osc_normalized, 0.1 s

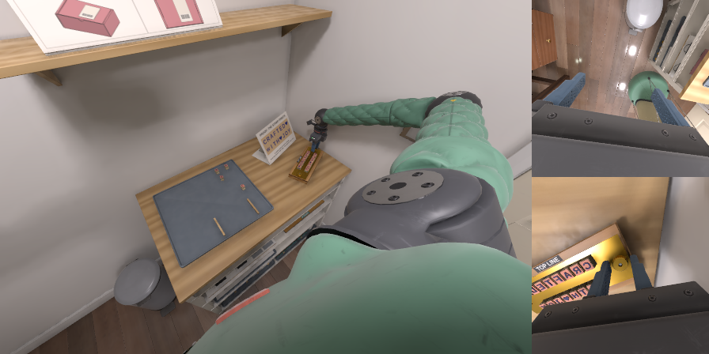R 602 -816 49, 0 0 -100, 16 -99 0, 33. L 522 505 285, 0 0 -100, 0 -100 0, 110. Base. Head -38 49. Camera 119 -50 783, 51 -40 -76, -62 -78 0

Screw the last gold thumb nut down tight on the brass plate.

[0.000, 0.000, 0.000, 0.000, -0.001, 0.192, 0.40, 0.000, 0.000, 0.000, 0.000, 0.000, 0.000, -1.00, 0.000, 0.000, 0.000, 0.000, 0.000]
